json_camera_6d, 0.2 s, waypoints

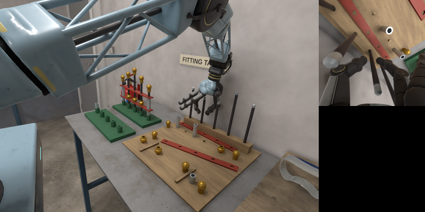R 235 25 914, -17 88 45, -99 -15 -8, 25, tips 0 -26 176, 30 124 157, 0 22 178, -30 124 157. Camera 466, 4 -93 -36
{"arm": {"position": [0.235, 0.025, 0.914], "rotation": [0.002, 0.457, -0.890, -0.985, -0.151, -0.079], "gripper": 0.025, "thumb": [0.000, -0.026, 0.176], "index": [0.030, 0.124, 0.157], "middle": [0.000, 0.022, 0.178], "ring": [-0.030, 0.124, 0.157]}}

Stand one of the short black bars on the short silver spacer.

{"arm": {"position": [0.235, 0.036, 0.918], "rotation": [0.001, 0.459, -0.888, -0.986, -0.149, -0.078], "gripper": 0.025, "thumb": [0.000, -0.026, 0.176], "index": [0.030, 0.124, 0.157], "middle": [0.000, 0.023, 0.178], "ring": [-0.030, 0.125, 0.157]}}
